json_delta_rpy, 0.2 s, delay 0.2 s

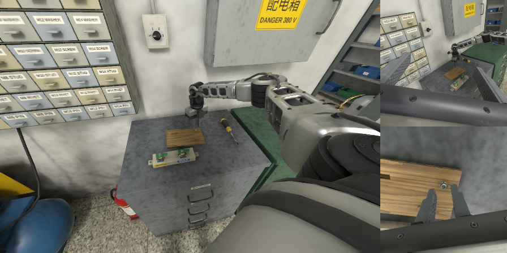R 525 -405 51, 0 0 -100, -8 -100 0, 26. L 331 255 512, 39 -92 -7, -87 -33 -37, 110. Base. Head -37 40. Camera 108 -51 501, 61 -46 -64, -60 -80 0

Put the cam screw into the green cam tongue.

{"right": {"position": {"x": 0.2, "y": -0.4, "z": -7.1}}}
